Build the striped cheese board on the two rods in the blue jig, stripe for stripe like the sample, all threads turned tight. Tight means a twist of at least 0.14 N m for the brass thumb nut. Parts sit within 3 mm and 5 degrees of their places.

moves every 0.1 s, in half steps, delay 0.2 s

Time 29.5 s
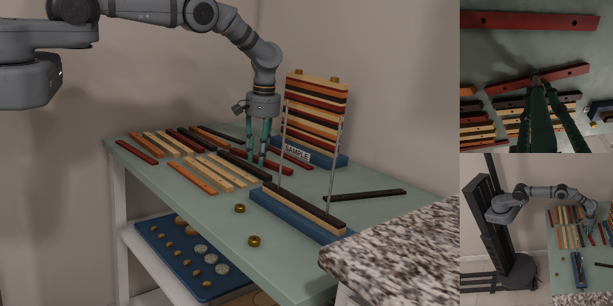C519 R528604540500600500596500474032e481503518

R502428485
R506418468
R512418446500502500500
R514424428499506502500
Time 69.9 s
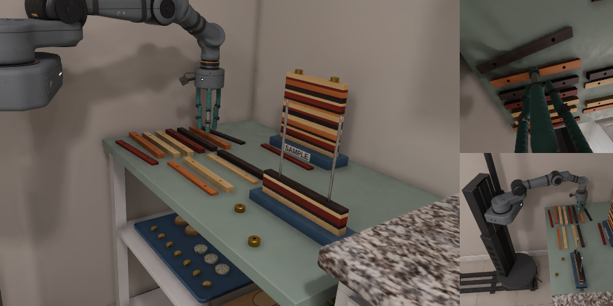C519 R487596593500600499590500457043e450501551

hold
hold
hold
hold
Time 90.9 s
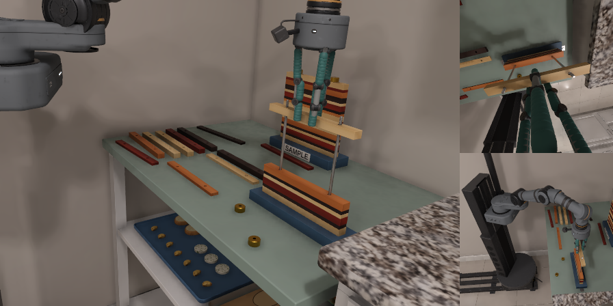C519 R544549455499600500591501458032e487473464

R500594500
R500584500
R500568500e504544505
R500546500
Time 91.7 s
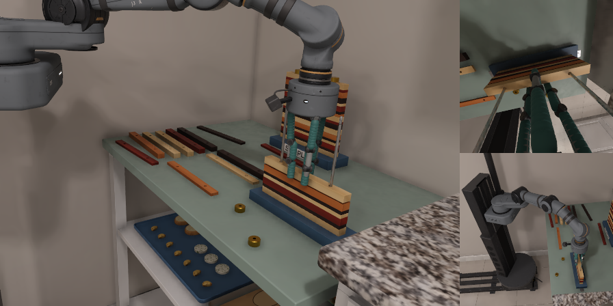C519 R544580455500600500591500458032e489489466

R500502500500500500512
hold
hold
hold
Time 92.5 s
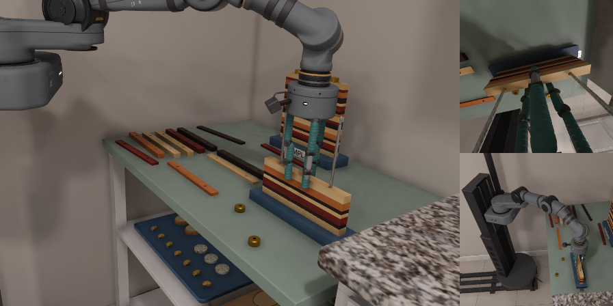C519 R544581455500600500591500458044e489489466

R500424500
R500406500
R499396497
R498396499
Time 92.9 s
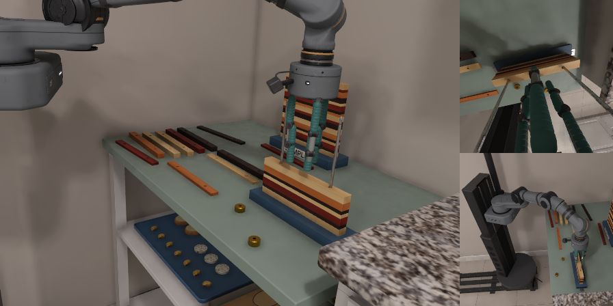C519 R544568455500600500591500458044e488483466

R497396505
R493400515
R480416540
R466438563e467460546
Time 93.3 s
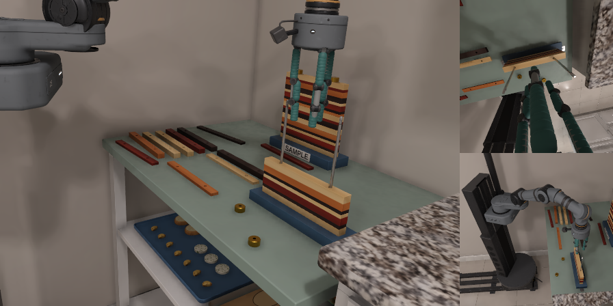C519 R544545455501600500591499458044e485471465

R456466586
R451490594
R452504593
R452512590
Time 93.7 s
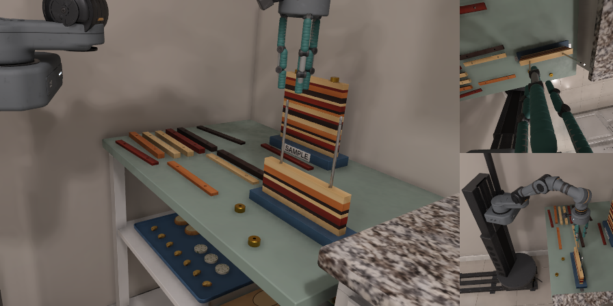C519 R536534471501600500591500458044e478462473

R452520590
R452526590
R454534589
R455540588
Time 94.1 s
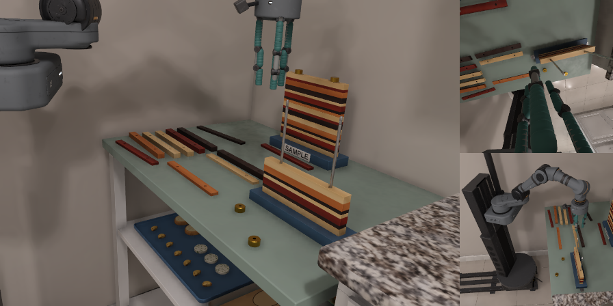C519 R525537491500600500591500458044e468455488

R456544583e470510557
R456546583
R456546583
R456546583
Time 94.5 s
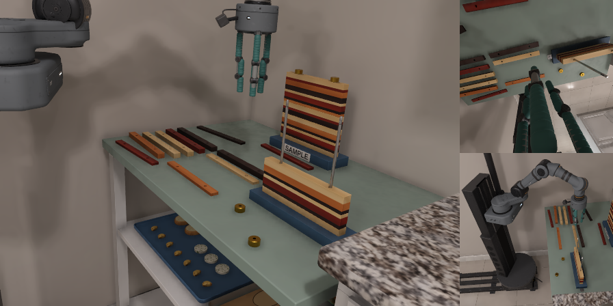C519 R515546510500600500591500457044e460455501

R457546581
R457546584500502500500
R457546584
R456546583
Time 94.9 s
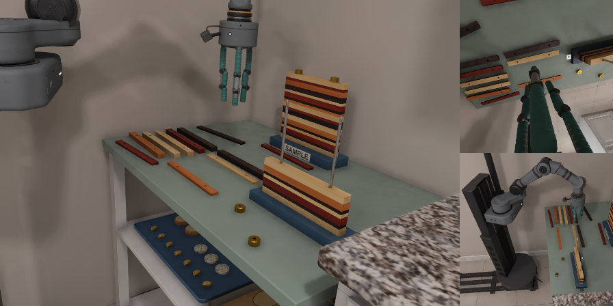C519 R506556528500600500590500457044e455458512

R456546583
R456546583
R457546584
R457546584e476538554
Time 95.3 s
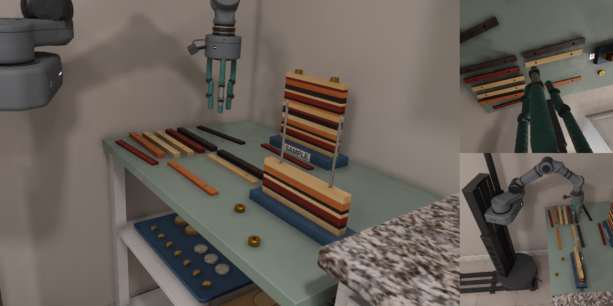C519 R496567547499600500590500457044e451463524

R457546581e475542553
R456546583
R457546584
R458548582
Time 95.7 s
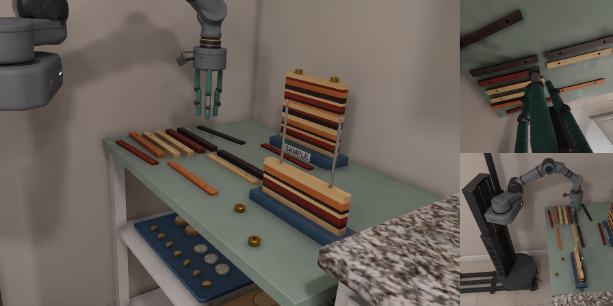C519 R486577565499600499590500456044e446471536

R461552575
R467556564
R480554540
R495546516
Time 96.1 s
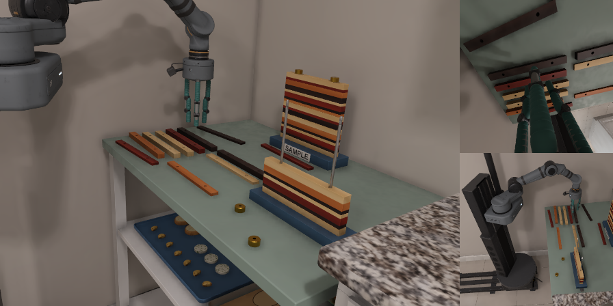C519 R477589583499600499590500457044e442482548

R502526501
hold
hold
hold
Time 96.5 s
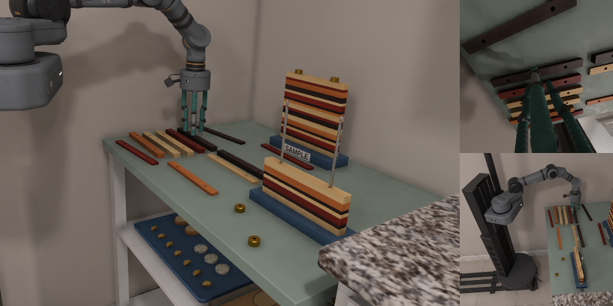C519 R475597586500600500590500457044e442490552

R504512498
R507524497501502498500
R506526499
R500524500
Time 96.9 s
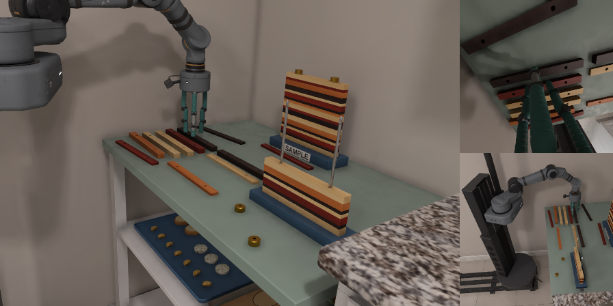C519 R475598586500600500590500456044e442490551

R500520500
R500516500
hold
R500502500
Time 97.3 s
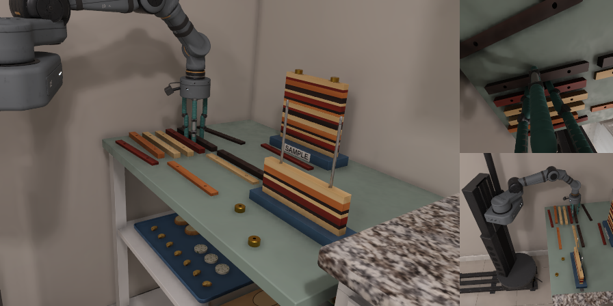C519 R476603586500600500590500456044e443494552

R500500500500500500481
hold
hold
hold
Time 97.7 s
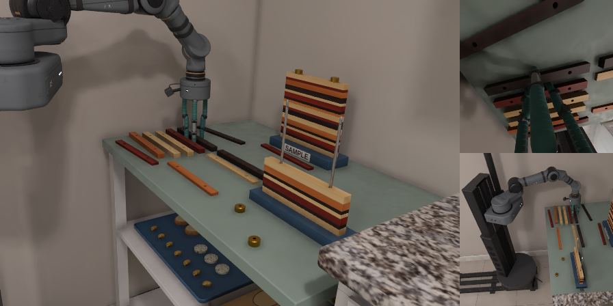C519 R476604586500600500590500456041e443495552

hold
hold
hold
R500500500500500500490
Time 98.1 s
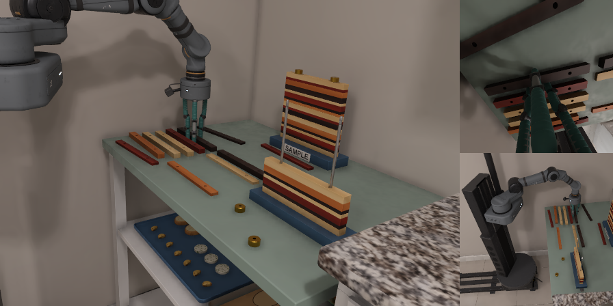C519 R476604586500600500590500456033e443495552

hold
hold
hold
hold
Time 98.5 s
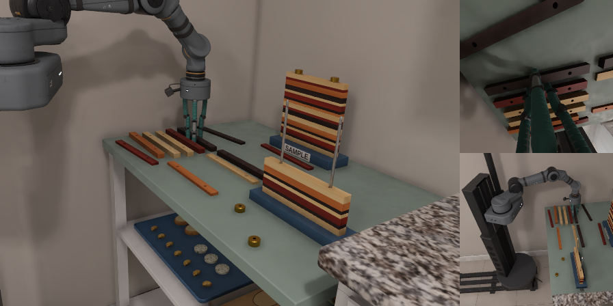C519 R476604586500600500590500456032e443495552

R500478500
R501452498497500501500
R507432485
R517426468e500446477
R531432446
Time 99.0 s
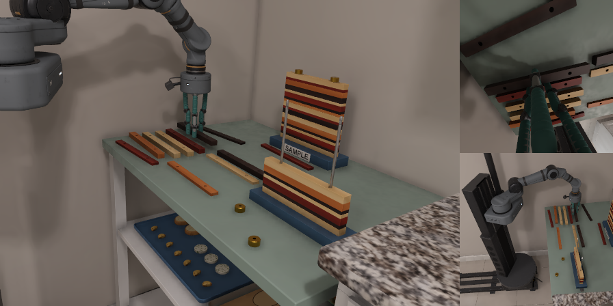C519 R476597586500600500590499456032e442491551

R539442425
R543448419
R544448417499498502500
R544448417
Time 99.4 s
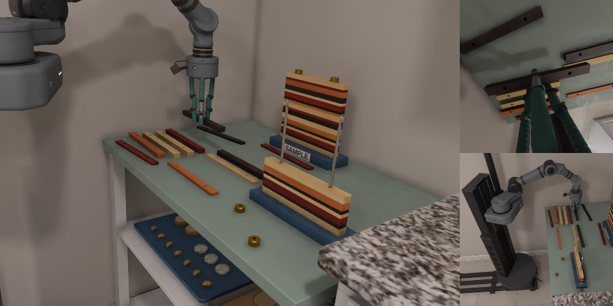C519 R483583572501600500590499456032e444478544

R543450419
R543450419
R543448419e517472449
R545448420
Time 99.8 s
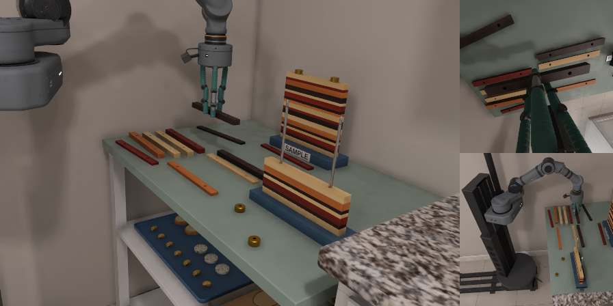C519 R493571554500600500590500457032e448468532

R543448419
R543450419
R545450420
R545450420
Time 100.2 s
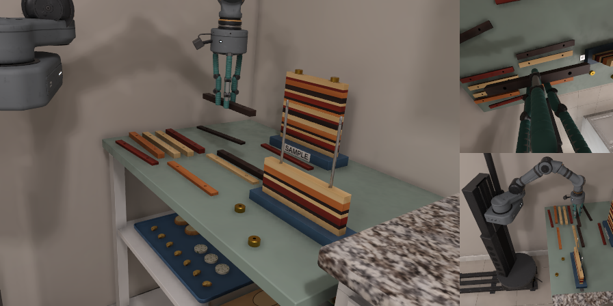C519 R502560536500600500590500457032e452461520

R543448419
R543448419
R543450419
R543450419
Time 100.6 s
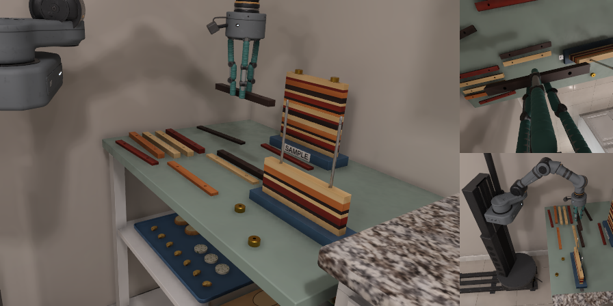C519 R512548518500600500590500457032e457456508

R545450420500498500500
R546456418e534506448
R546462413e540514447
R547472412
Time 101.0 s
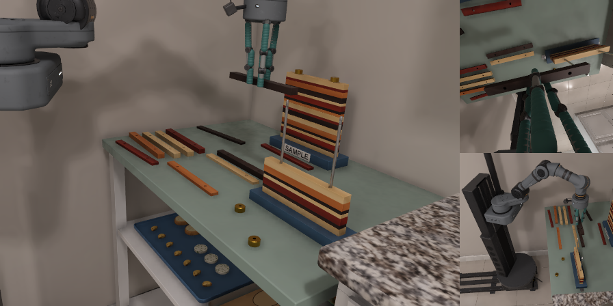C519 R522537500500600499591500458032e463454497

R548482410500500500500
R551492407
R551500407
R550506408
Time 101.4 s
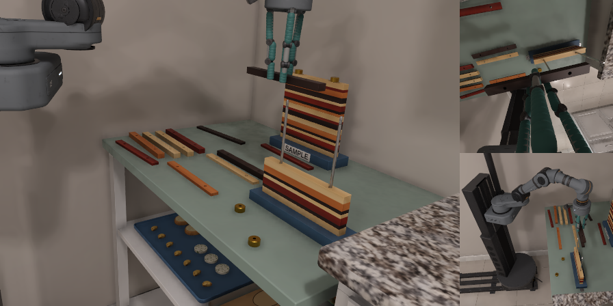C519 R533531480499600499591500458032e473457484

R546508413
R539508430
R528506451
R515502476
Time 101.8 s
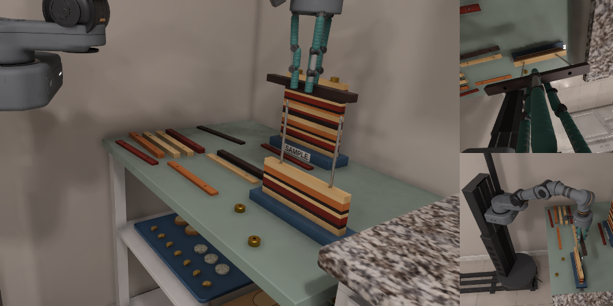C519 R543533461499600499591500458032e484466468

hold
hold
hold
R494514494
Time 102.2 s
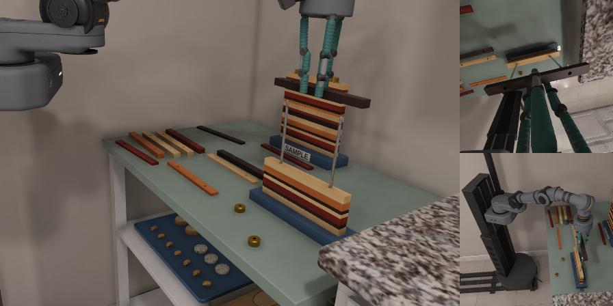C519 R546533456500600500591500458032e488471461

R488526493
R490528496501500498500
R497524501
R501524498e502514508
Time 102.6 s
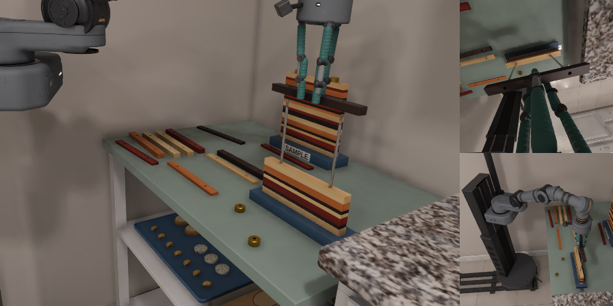C519 R544537455500600500591500458032e486469462

R501526498e505516508
R500524500
R499518502
R500510500500500500500
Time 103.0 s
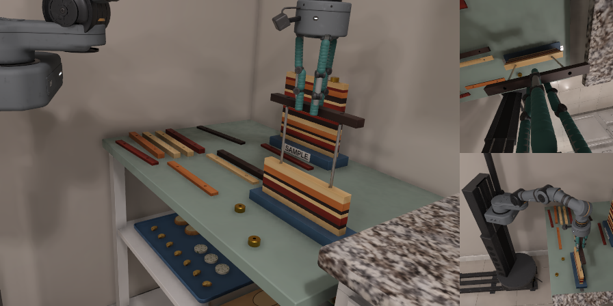C519 R544543455500600500591500458032e486471464

hold
hold
hold
hold
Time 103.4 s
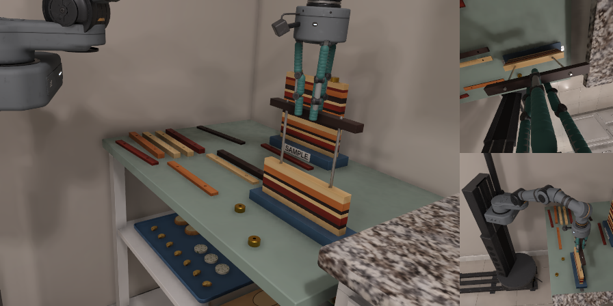C519 R544545455500600500591500458032e486472464

hold
R500516500
R500536500
R500560500
R500576500
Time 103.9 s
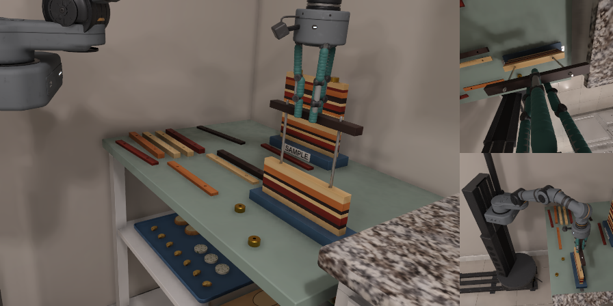C519 R544547455500600500591500458032e486472465

R500586500
R500586500
R500574500
R500558500
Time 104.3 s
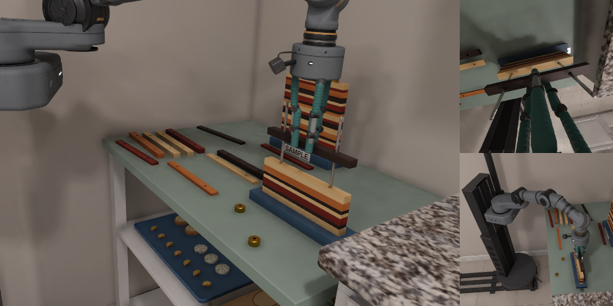C519 R544564455500600500591500458032e487479466

R499538502
R500522500
R500508500
R500502500
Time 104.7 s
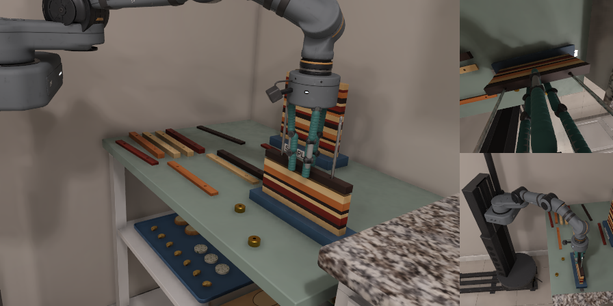C519 R544576455500600500591500458032e488485466

hold
hold
R500500500500500500512
hold
hold
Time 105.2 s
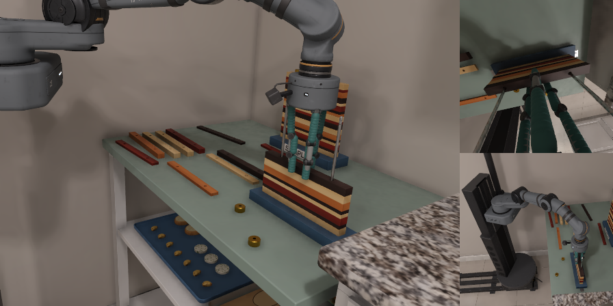C519 R544576455500600500591500458032e489486466

hold
hold
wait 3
R500476500e496494502
R500448500499500502500
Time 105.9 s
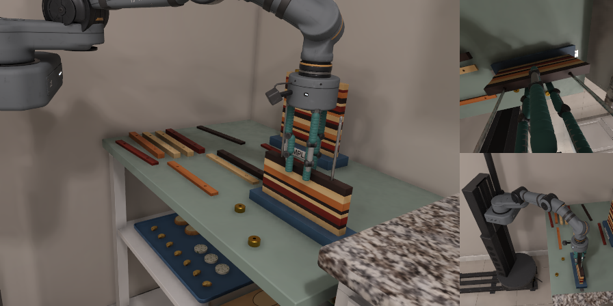C519 R544576455500600500591500458044e489486466

R499420502
R500404500
R498394499
R496394502
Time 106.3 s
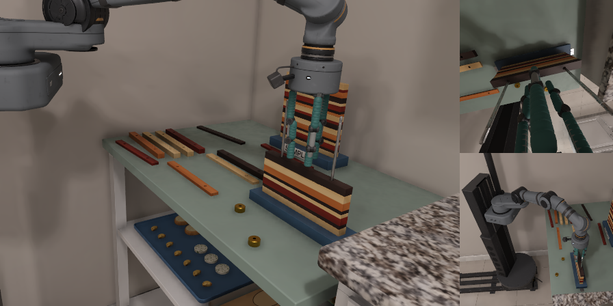C519 R544566455500600500591500458044e487481466

R484400514
R466412528
R442438549
R425468564e432442561
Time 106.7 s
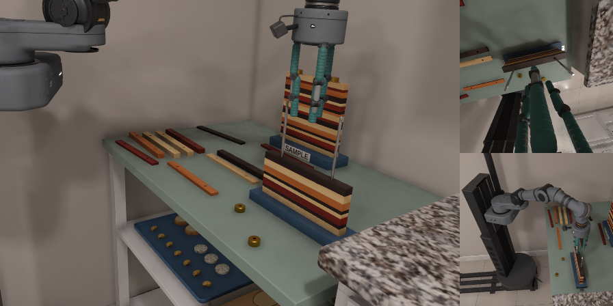C519 R543543456500600500591500458044e484469466

R416490571499498502500e427452568
R416504571
R417514569501498503500
R417522566501498503500
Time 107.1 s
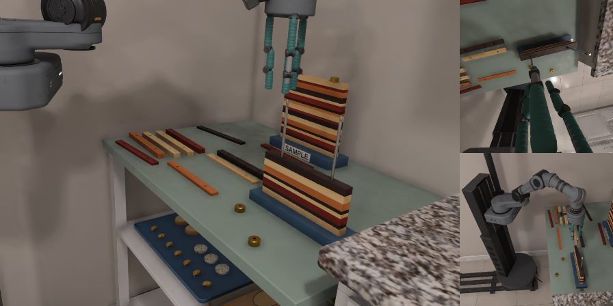C519 R528534469501600500591499459044e470456477

R419530567
R421538567499498502500
R425544564
R426546563
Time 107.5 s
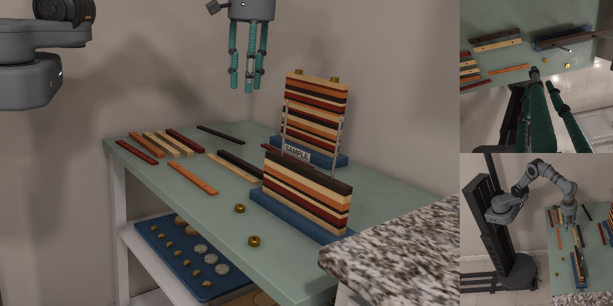C519 R510539484500600500591500460044e454448489

R424546561
R424546561500498500500
R426546563
R427546561501498503500
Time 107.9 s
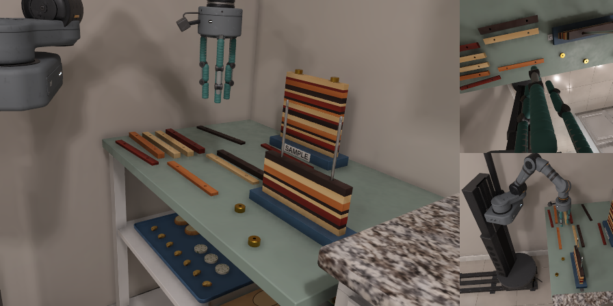C519 R493549498500600500592500460044e442445498

R427548561501498503500e462508535
R427548561
R423546563500498500500
R426546563
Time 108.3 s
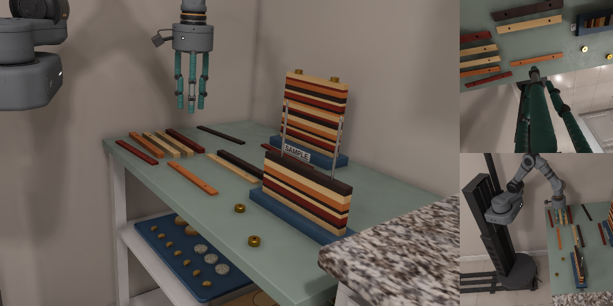C519 R477560511500600500592500462044e434446506

R427548561500498500500
R427548561
R426546563502498501500
R424546561
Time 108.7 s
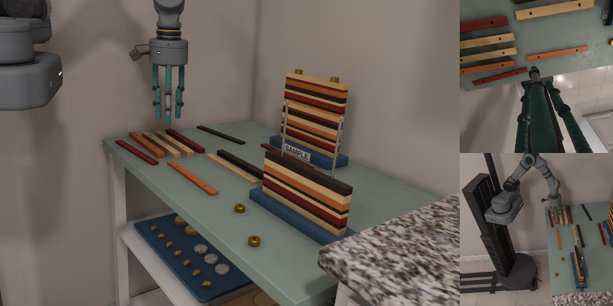C519 R461570525500600500593500463044e427449515

R426546563500498500500
R427548561
R432554557
R441558550502498501500
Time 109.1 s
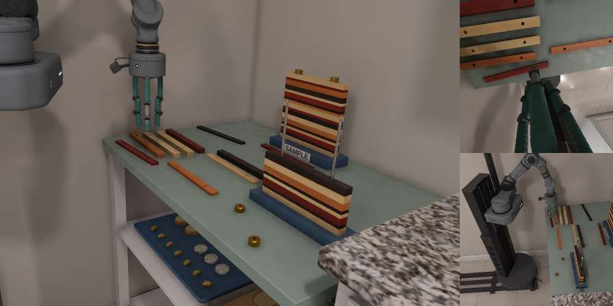C519 R444581539500600499593500464044e421455526

R464554532
R485546512
R499526502
hold
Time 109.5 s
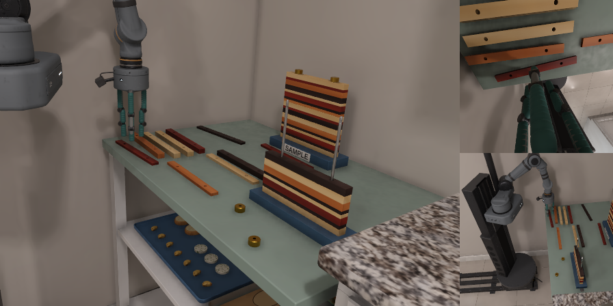C519 R431593549500600499594500465044e417464537

hold
hold
R500500500
hold
